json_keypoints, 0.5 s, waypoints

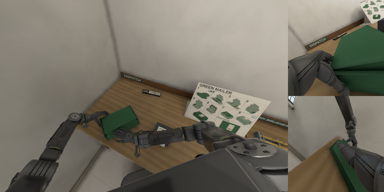R 355 42 50, 15 18 -97, 59 77 23, 25, tips 47 87 62, 22 120 81, 4 129 86, -11 121 79, -33 103 71. L 548 176 52, -13 -36 -92, -69 70 -17, 81, tips 12 10 103, 16 -86 105, 3 -89 105, -11 -90 102, -24 -88 86. Base. Head -16 49. Camera 129 -21 731, 63 -18 -75, -28 -96 0
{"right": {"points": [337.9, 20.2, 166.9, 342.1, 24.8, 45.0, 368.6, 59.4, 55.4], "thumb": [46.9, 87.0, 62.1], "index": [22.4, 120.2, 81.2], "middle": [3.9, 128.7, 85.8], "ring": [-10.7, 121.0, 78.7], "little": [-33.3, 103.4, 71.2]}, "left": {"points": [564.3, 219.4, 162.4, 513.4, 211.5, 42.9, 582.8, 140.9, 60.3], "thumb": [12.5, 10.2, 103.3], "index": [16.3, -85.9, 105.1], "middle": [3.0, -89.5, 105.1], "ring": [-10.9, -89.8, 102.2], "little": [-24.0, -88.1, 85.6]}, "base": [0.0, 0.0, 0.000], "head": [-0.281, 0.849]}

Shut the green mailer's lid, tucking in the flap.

{"right": {"points": [331.1, 17.6, 169.2, 332.6, 20.5, 47.1, 359.7, 55.0, 56.5], "thumb": [47.1, 87.0, 62.5], "index": [22.5, 120.4, 80.8], "middle": [3.5, 128.6, 86.0], "ring": [-25.5, 120.7, 79.3], "little": [-33.8, 102.9, 71.5]}, "left": {"points": [561.7, 217.9, 160.9, 511.1, 210.9, 41.3, 579.0, 139.6, 58.5], "thumb": [12.6, 10.9, 102.8], "index": [21.6, -74.8, 107.8], "middle": [3.0, -89.6, 105.1], "little": [-23.4, -87.6, 86.3]}, "head": [-0.284, 0.849]}
